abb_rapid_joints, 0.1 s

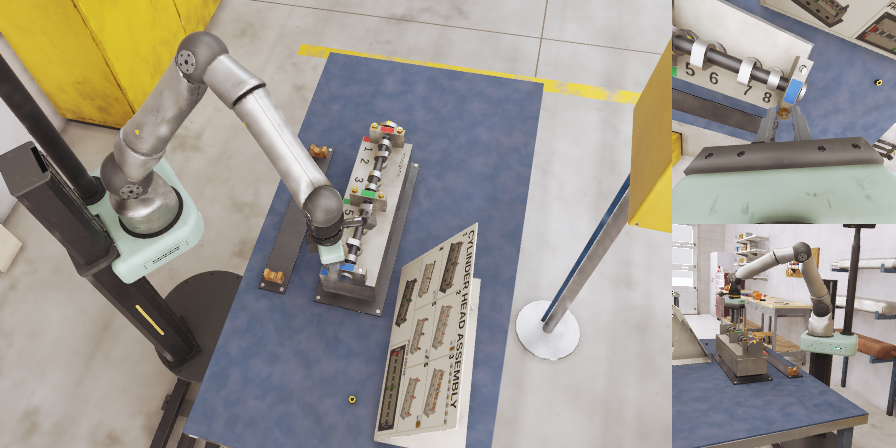R joints 14 38 -59 102 37 62 116, 316 -425 179, 0 0 -100, -39 -92 0, 21. Torso joints 575. Base. Camera 64 -971 1347, 23 46 -86, 83 -55 -7
MoveAbsJ [14.3,38.5,-59.4,101.8,37.3,61.8,115.9], vmax, fine, tool0;
g_MoveTo 21.2;
Set_torso [575.1];
Set_base [0.0,0.0,0.0];

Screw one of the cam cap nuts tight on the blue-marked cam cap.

MoveAbsJ [15.3,37.5,-57.8,101.8,36.0,61.1,110.1], vmax, fine, tool0;
